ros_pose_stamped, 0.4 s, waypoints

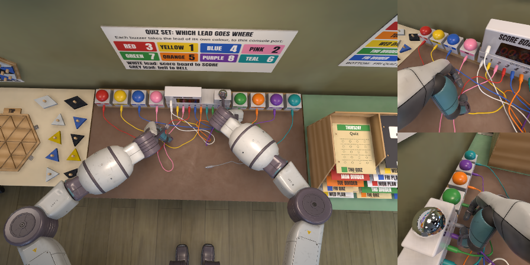R 924 -139 69, 38 31 -87, -2 -94 -35, 11, tips 24 35 134, 27 79 136, 9 55 84. L 796 150 96, -1 -48 -88, -65 -66 37, 10, tips 24 -36 133, 26 -80 135, 9 -55 93. Base. Camera 558 -4 1236, 22 0 -98, 2 -100 1
right_pose: {position: {x: 0.9238, y: -0.1386, z: 0.0688}, orientation: {x: -0.966, y: 0.043, z: -0.187, w: 0.171}}
right_gripper: {position: 0.0113}
right_thumb: {thumb_x: 0.0238, thumb_y: 0.0351, thumb_z: 0.1342}
right_index: {index_x: 0.0266, index_y: 0.0785, index_z: 0.1360}
right_middle: {middle_x: 0.0088, middle_y: 0.0552, middle_z: 0.0836}
left_pose: {position: {x: 0.7958, y: 0.1504, z: 0.0963}, orientation: {x: 0.907, y: -0.338, z: 0.083, w: 0.235}}
left_gripper: {position: 0.0104}
left_thumb: {thumb_x: 0.0243, thumb_y: -0.0364, thumb_z: 0.1330}
left_index: {index_x: 0.0260, index_y: -0.0798, index_z: 0.1352}
left_middle: {middle_x: 0.0088, middle_y: -0.0546, middle_z: 0.0926}
base: {forward: 0.0000, left: 0.0000, turn_left: 0.000}

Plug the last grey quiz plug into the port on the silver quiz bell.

right_pose: {position: {x: 0.8271, y: -0.1337, z: 0.1085}, orientation: {x: -0.974, y: -0.013, z: -0.179, w: 0.137}}
right_gripper: {position: 0.0105}
right_thumb: {thumb_x: 0.0243, thumb_y: 0.0355, thumb_z: 0.1332}
right_index: {index_x: 0.0264, index_y: 0.0802, index_z: 0.1352}
right_middle: {middle_x: 0.0088, middle_y: 0.0542, middle_z: 0.0927}
left_pose: {position: {x: 0.7954, y: 0.1503, z: 0.0963}, orientation: {x: 0.908, y: -0.338, z: 0.084, w: 0.235}}
left_gripper: {position: 0.0109}
left_thumb: {thumb_x: 0.0240, thumb_y: -0.0356, thumb_z: 0.1330}
left_index: {index_x: 0.0255, index_y: -0.0800, index_z: 0.1357}
left_middle: {middle_x: 0.0088, middle_y: -0.0546, middle_z: 0.0927}
base: {forward: -0.0001, left: 0.0000, turn_left: 0.000}
